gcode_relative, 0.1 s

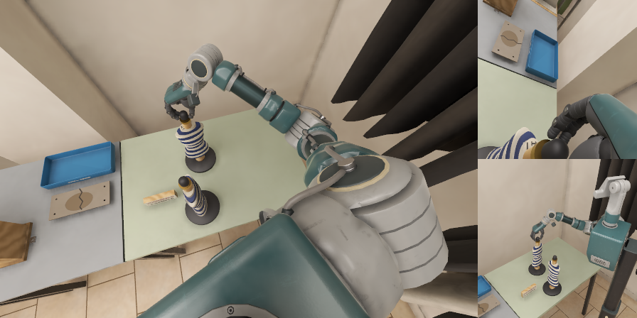R 565 -129 332, 0 -1 -100, 62 78 -1, 29, tips 15 25 124, 24 69 125, 6 68 124, -9 40 59, -21 40 53. Base. Head -34 63. Camera 105 -40 852, 37 -25 -89, -57 -82 0

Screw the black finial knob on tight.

G91 G1 X0.1 Y0.7 Z0.3 A0.0 B0.0 C12.0 S26.6
M100 (thumb) -0.1 3.4 0.0
M100 (index) -0.2 -1.6 -0.1
M100 (middle) 0.0 -1.0 1.1
M100 (ring) -1.0 1.0 4.1
M100 (little) 0.0 0.0 4.0
